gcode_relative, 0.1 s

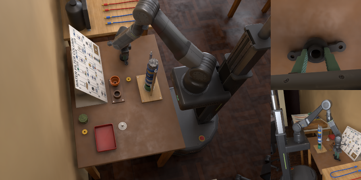R 425 -332 29, 0 0 -100, 0 -100 0, 35. Base. Camera 579 608 1499, -11 -42 -90, -98 19 3

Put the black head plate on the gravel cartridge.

G91 G1 X0.0 Y-0.1 Z2.9 A0.0 B0.0 C0.0 S24.4
